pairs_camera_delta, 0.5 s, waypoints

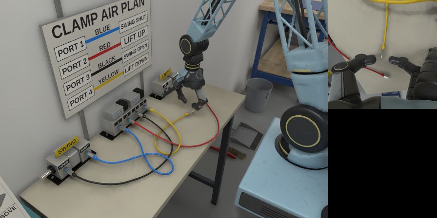R 110 -19 1173, 0 80 59, -68 -43 58, 31, tips 0 -28 158, 30 123 159, 0 26 160, -30 125 157. Camera 726, 0 -81 -58

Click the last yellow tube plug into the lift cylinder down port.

position x=-4 y=+40 z=+32 rotation rx=-0.4 ry=+3.5 rz=+1.9 grip=+1 thumb thumb_x=+0 thumb_y=+0 thumb_z=+0 index index_x=+0 index_y=+2 index_z=-2 middle middle_x=+0 middle_y=+0 middle_z=+0 ring ring_x=+0 ring_y=+0 ring_z=+0
